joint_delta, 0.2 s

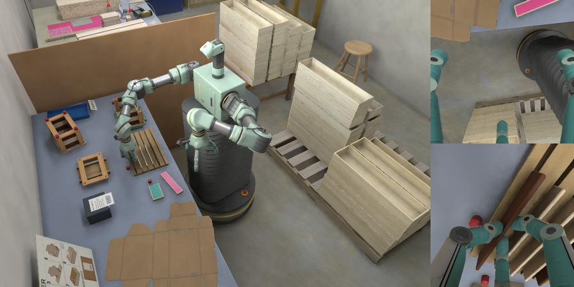R joints 88 14 -98 68 -118 97 35, 591 -71 49, 0 0 -100, -98 18 0, 14, tips 0 -7 145, 17 9 147, -17 10 147. L joints 128 65 -99 111 -117 138 -79, 382 355 319, 0 0 -100, 24 -97 0, 142, tips 0 82 147, 71 -41 147, -71 -41 147. Torso joints 307. Base. Camera 911 1228 1444, -40 -57 -72, -82 58 0

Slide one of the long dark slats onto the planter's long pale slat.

R552521503536517541492486t500512492i498491497m504490497 L500500500501500500500500 B500500500
